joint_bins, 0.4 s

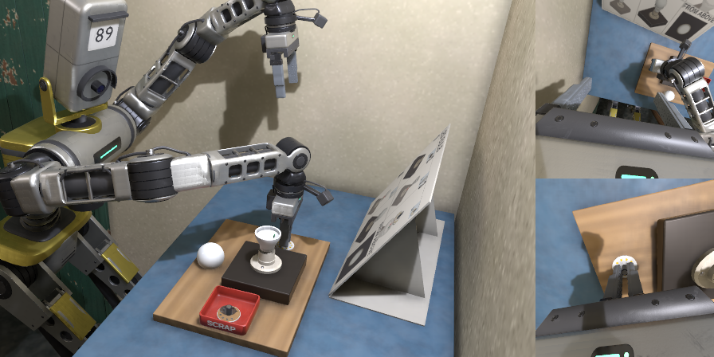R joints 106 2 -106 49 -68 89 -136, 557 -26 36, 0 0 -100, 0 -100 0, 10. L joints 141 4 -123 32 135 -111 24, 503 129 343, 17 0 -98, -1 -100 0, 110. Torso joints 232. Base. Camera 737 -982 688, -21 86 -46, 96 26 5

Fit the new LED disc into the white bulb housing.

137 124 132 117 132 140 138 1 128 128 128 128 128 128 128 255 128 128 128 128
